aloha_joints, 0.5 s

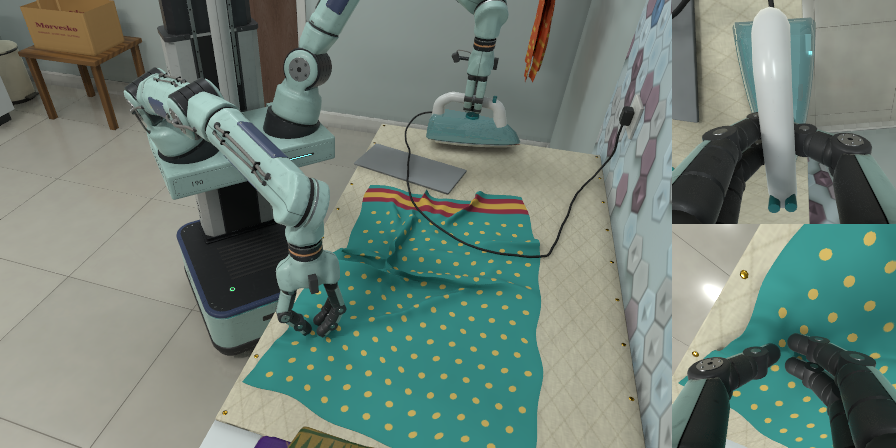R joints -12 71 -6 34 -41 88 -92, 812 -106 739, 8 1 -100, 18 98 2, 6, tips 0 -16 176, 15 13 177, -15 12 178. L joints 41 7 -11 103 -31 64 -109, 331 648 831, -1 0 -100, -69 72 1, 0, tips 0 6 173, 15 -4 176, -15 -5 175. Torso joints 326. Camera 1409 -350 1492, -70 35 -62, 45 89 -1
[0.711, 0.120, -0.196, 1.801, -0.548, 1.122, -1.897, 0.00, 0.000, 0.006, 0.173, 0.015, -0.004, 0.176, -0.015, -0.005, 0.175, -0.215, 1.238, -0.102, 0.602, -0.715, 1.543, -1.606, 0.04, 0.000, -0.016, 0.176, 0.015, 0.013, 0.177, -0.015, 0.012, 0.178, 0.326]

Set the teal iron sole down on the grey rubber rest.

[0.670, 0.068, -0.186, 1.751, -0.594, 1.251, -1.750, 0.00, 0.000, -0.014, 0.162, 0.015, 0.017, 0.164, -0.015, 0.012, 0.166, -0.230, 1.205, -0.113, 0.613, -0.711, 1.564, -1.556, 0.30, 0.000, -0.036, 0.177, 0.015, 0.035, 0.178, -0.015, 0.035, 0.178, 0.326]
